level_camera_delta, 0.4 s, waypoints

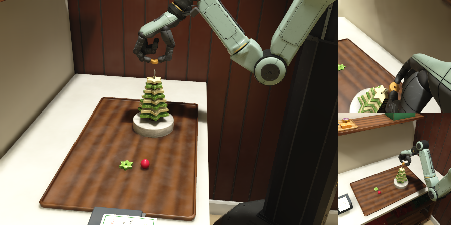R -36 386 1055, 0 100 -9, -100 -1 -8, 9, tips 22 35 129, 24 75 130, 8 52 85, -13 49 75. Base. Camera 624, 2 47 88, 100 -4 0

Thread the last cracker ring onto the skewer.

R502501505500500499499t500500499i500500500m500500501r500500500 B500500501
